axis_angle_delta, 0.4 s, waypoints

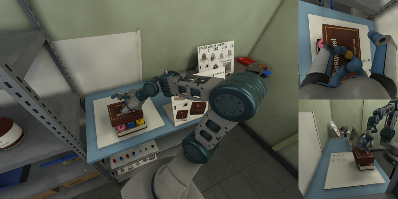R 487 34 159, 49 42 -76, 65 -76 0, 20, tips 0 -19 157, 83 0 158, 0 20 159, 24 0 98. Base. Camera 27 125 673, 62 -33 -71, -47 -88 1

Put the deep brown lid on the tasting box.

position: -3.1 -0.8 -2.6; rotation: -0.30 0.08 0.95 0.4; gripper: 0.6; thumb: 0.0 0.7 -0.3; index: -0.1 0.0 0.0; middle: 0.0 -1.0 -0.4; ring: 0.0 0.0 0.1
base: 0.0 0.0 0.0
